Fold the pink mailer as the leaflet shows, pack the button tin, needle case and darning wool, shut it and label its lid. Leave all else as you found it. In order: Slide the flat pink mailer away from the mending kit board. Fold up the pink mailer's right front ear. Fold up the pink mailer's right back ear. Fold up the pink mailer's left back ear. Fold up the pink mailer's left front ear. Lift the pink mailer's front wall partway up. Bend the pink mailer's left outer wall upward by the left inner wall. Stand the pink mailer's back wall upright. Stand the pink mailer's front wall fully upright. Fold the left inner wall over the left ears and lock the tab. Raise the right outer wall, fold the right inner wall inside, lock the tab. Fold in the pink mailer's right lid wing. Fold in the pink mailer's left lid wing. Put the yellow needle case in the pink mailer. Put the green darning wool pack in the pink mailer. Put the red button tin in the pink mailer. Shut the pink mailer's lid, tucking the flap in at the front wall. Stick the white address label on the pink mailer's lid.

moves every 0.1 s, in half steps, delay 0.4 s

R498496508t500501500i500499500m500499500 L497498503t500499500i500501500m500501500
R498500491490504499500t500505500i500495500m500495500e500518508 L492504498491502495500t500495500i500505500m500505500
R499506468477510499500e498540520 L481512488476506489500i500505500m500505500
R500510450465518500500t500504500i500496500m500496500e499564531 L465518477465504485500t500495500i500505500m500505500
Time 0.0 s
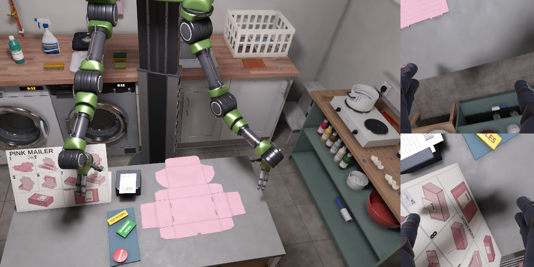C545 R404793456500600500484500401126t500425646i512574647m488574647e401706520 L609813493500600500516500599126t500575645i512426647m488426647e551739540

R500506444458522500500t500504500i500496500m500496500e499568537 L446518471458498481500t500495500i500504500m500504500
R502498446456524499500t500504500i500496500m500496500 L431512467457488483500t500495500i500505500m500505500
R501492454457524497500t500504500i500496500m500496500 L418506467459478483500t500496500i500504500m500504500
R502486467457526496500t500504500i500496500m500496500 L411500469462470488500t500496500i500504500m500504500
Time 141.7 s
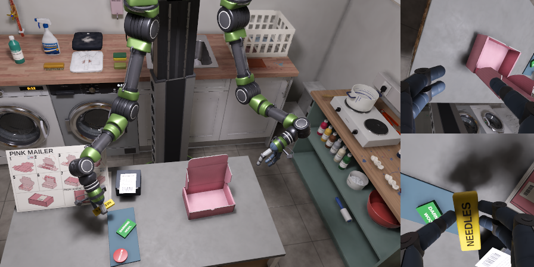C545 R424810430503600503430500572027t500477645i512522647m488522646e437743523 L605779490460590480425456450061t500540646i512462647m488462647e584742576

B477476574
B477474578
B476473581
L498500501 B475473583
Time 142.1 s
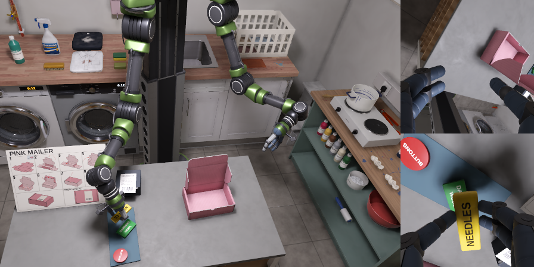C545 R447810423502600503418500557027t500477645i512522647m488522646e442743517 L614779517465590473436456437061t500540646i512462647m488462647e577742598

B474473583
B475472584
B475472584
B475473583
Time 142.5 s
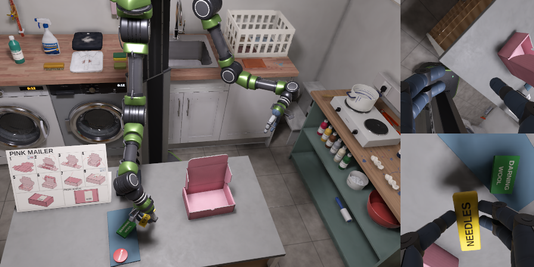C545 R478810422501600504407500536027t500477645i512522647m488522646e451743512 L617779553472590465453456424061t500540646i512462647m488462647e562742622

B475474580
B476474577
B478475574
B479477570
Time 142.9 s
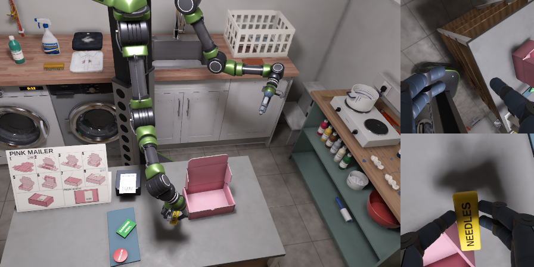C545 R509810428500600504401500512027t500477645i512522647m488522646e460743508 L612779589482590459473456414061t500540646i512462647m488462647e541742642

B480479565
B482481559
B484483552
B486486546
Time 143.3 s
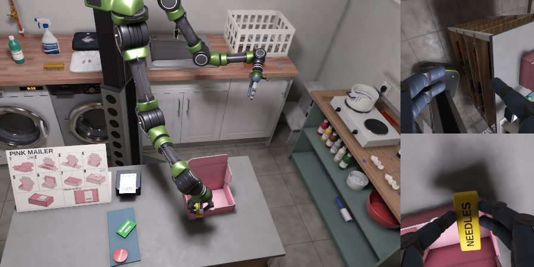C545 R535810440500600504401500489027t500477645i512522647m488522646e470743507 L599779620492590456493456411061t500540646i512462647m488462647e519742656

B488488539
B490490531
B492493523
B495496515
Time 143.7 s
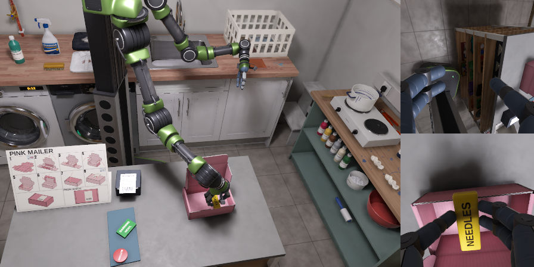C545 R551810451499600504404500474027t500477645i512522647m488522646e476743508 L586779639499590456507456411061t500540646i512462647m488462647e501742663

B498498507
hold
hold
hold
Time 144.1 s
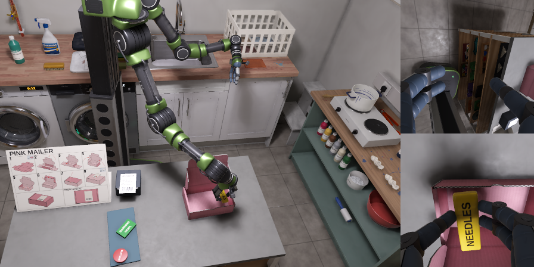C545 R558810458499600504406500466027t500477645i512522647m488522646e479743509 L579778648502590456514456411061t500540646i512462647m488462647e492742665

hold
hold
R456498499504504502500
R415502496505506503500
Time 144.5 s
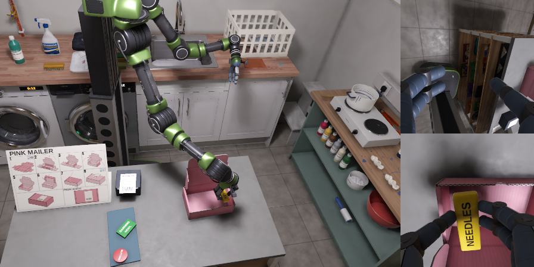C545 R559810458499600504406500466027t500477645i512522647m488522646e479743509 L579779648502590456514456411061t500540646i512462647m488462647e492742665

R385508495509510504500
R380514495510510503500
R402522496508510502500
R426530497505508503500
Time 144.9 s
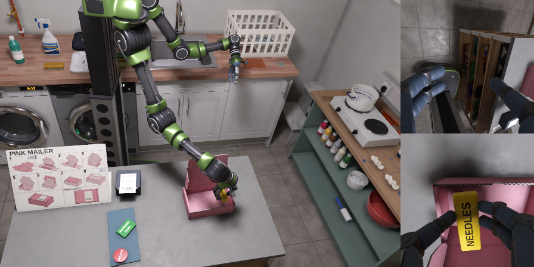C545 R553810458498600505405500468027t500477645i512522647m488522646e476745510 L579779648502590456514456411061t500540646i512462647m488462647e492742665

R456536499505506503500
R476542499
R488550501
R494558499t500507499i500492498
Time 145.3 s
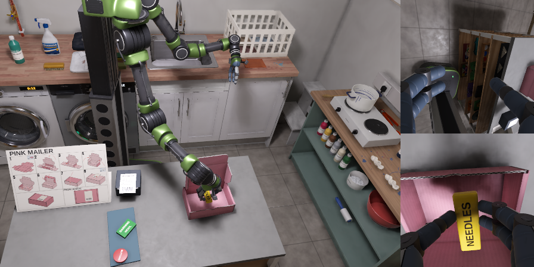C545 R536813457498599510404500473027t500477645i512522647m488522646e467749514 L578778648502590456514456411061t500540646i512462647m488462647e492742665

R496572500
R497580501500502500500
R496572503
R498554504
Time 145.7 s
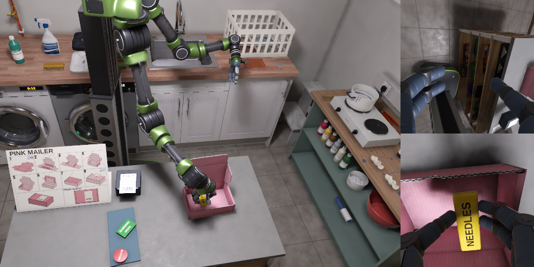C545 R533821457497599512403500474027t500477645i512522647m488522646e466749513 L579779648502590456514456411061t500540646i512462647m488462647e492742665

R498530504
hold
R497502501
R497500501
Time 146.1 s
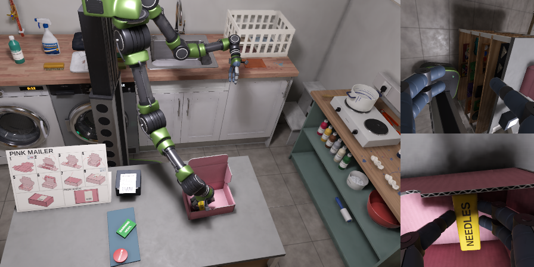C545 R533834457497599512403500475027t500477645i512521647m488522646e469747510 L579779648502590456514456411061t500540646i512462647m488462647e492742665

hold
hold
Rt500504499i500496499m500497499
Rt500499500i500500501m500499500
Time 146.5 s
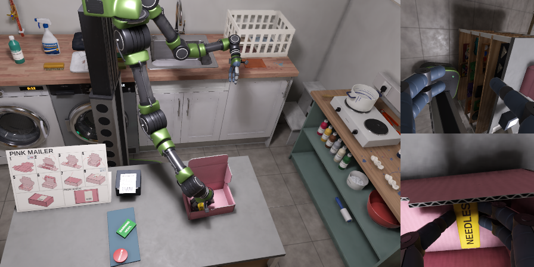C545 R533835457497599512403500475027t500477645i512521646m488522646e469747509 L579779648502590456514456411061t500540646i512462647m488462647e492742665

Rt500498500i500502500m500502500
Rt500497500i500503500m500503500
Rt500497500i500504500m500504500
Rt500495500i500507500m500505500
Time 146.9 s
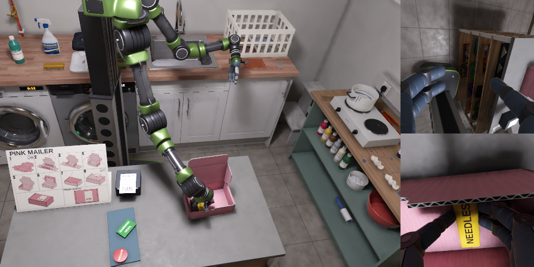C545 R533836457497599512403500475028t500476646i512521647m488522646e469747509 L579779648502590456514456411061t500540646i512462647m488462647e492742665

Ri500508500m500504500
Rt500498500i500507500m500503500
Ri500505500
hold
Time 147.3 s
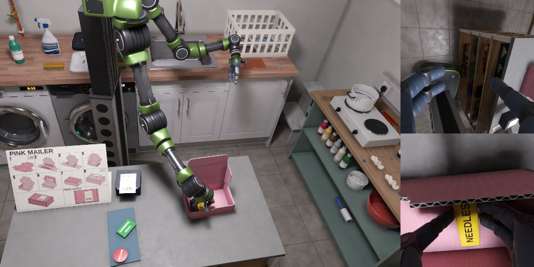C545 R533836457497599512403500475036t500472646i512525647m488526646e469747509 L579779648502590456514456411061t500540646i512462647m488462647e492742665

hold
hold
hold
Ri500499500
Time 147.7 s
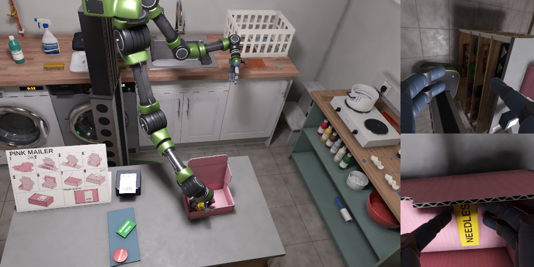C545 R533836457497599512403500475043t500470646i512531646m488528646e469747509 L579779648502590456514456411061t500540646i512462647m488462647e492742665

R500498500
Ri500498500
hold
Ri500498500
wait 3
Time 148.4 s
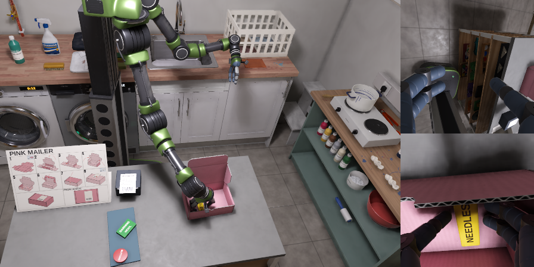C545 R533836457497599512403500475042t500470646i512530646m488528646e469747509 L579779648502590456514456411061t500540646i512462647m488462647e492742665

R497462501
R497424501
R498396499
R496392503
R497422501
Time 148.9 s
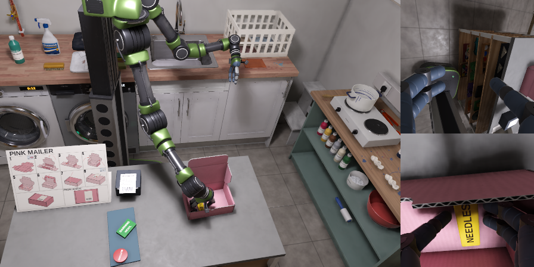C545 R533835457497599512403500475042t500470646i512529646m488528646e469747510 L579779648502590456514456411061t500540646i512462647m488462647e492742665

R496458503
hold
hold
R500498500
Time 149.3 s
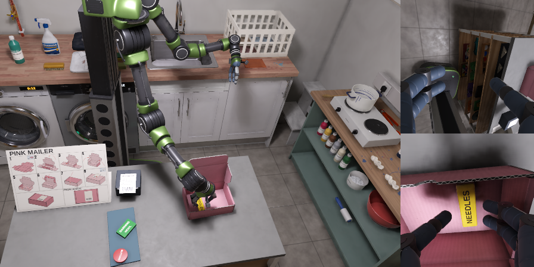C545 R533820457497599511403500475042t500470646i512529646m488528646e466749514 L579779648502590456514456411061t500540646i512462647m488462647e492742665

hold
E494500
E477499
E450498
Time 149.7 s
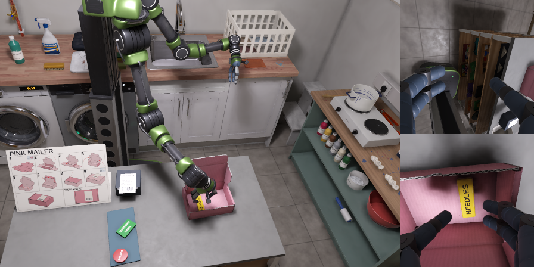C545 R533817457497599512403500475042t500470646i512529646m488528646e466749514 L579779648502590456514456411061t500540646i512462647m488462647e492742665

E420497
E390496
E366495
E348494
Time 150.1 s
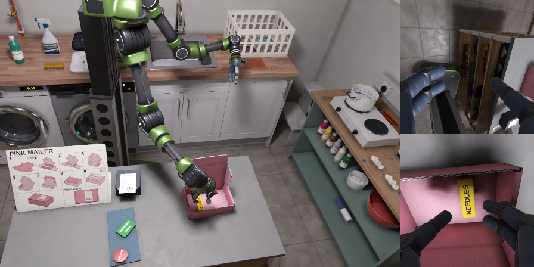C545 R533817457497599512403500475042t500470646i512529646m488528646e466749514 L579779648502590456514456411061t500540646i512462647m488462647e492742665

E337493
E334493
E339493
E352494
